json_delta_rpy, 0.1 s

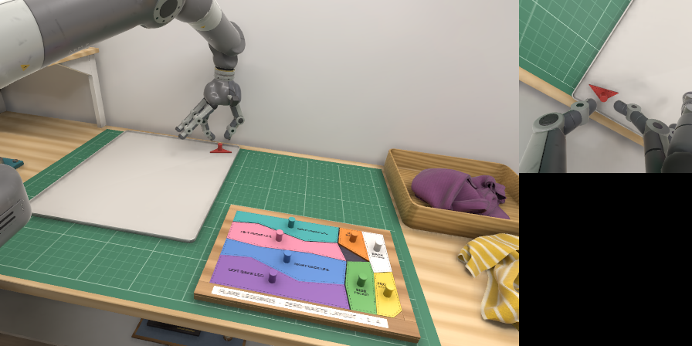R 709 -282 68, -2 5 -100, -47 88 5, 28, tips 0 -27 175, 30 124 157, 0 25 178, -30 122 160. Camera -227 -450 485, 86 3 -50, 8 -99 8

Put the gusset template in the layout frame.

{"arm": {"position": {"x": 0.0, "y": -0.1, "z": -4.2}}}
